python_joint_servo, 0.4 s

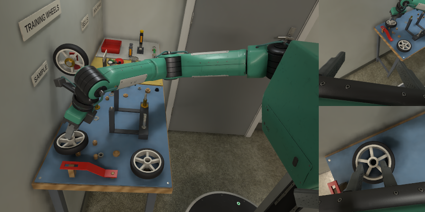R joints 70 21 -66 78 -129 87 62, 756 -108 899, 36 0 -93, -21 -97 -8, 36. L joints 27 72 30 144 -79 90 16, 378 317 1207, 71 -39 -59, -59 -79 -18, 110. Torso joints 596. Base. Camera 552 392 1413, -11 -79 -61, -99 4 13
right.servo_j([1.213, 0.368, -1.148, 1.353, -2.251, 1.519, 1.086])
right.gripper.move(0.036)
left.servo_j([0.466, 1.250, 0.530, 2.513, -1.386, 1.573, 0.281])
left.gripper.move(0.110)
torso.move(0.596)
base.move(0.000, 0.000, 0.000)

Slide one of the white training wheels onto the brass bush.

right.servo_j([1.183, 0.355, -1.162, 1.301, -2.263, 1.469, 1.066])
